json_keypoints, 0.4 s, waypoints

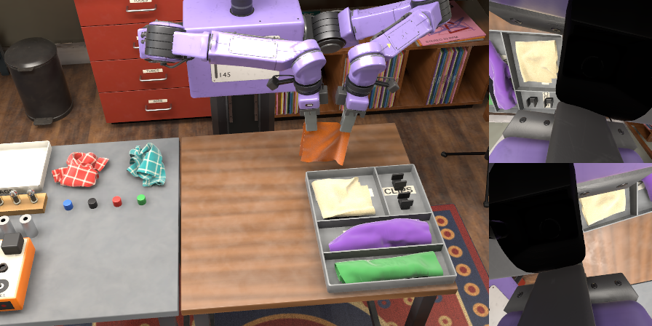R 375 152 170, 2 12 -99, 99 -13 0, 4. L 387 241 168, -1 -13 -99, -99 13 0, 4. Base. Camera 1461 -80 1177, -69 4 -72, 8 100 -2
{"right": {"points": [373.1, 137.9, 288.9, 363.7, 153.7, 169.7, 387.1, 150.7, 169.8]}, "left": {"points": [388.5, 256.2, 287.2, 375.3, 242.4, 168.1, 398.7, 239.4, 168.2]}, "base": [0.0, 0.0, 0.000]}

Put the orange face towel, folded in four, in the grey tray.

{"right": {"points": [366.7, 165.3, 287.0, 354.5, 180.0, 168.0, 378.4, 180.1, 167.9]}, "left": {"points": [365.8, 286.4, 285.6, 353.8, 271.0, 166.6, 376.7, 271.1, 166.5]}, "base": [0.1, 0.0, 0.000]}
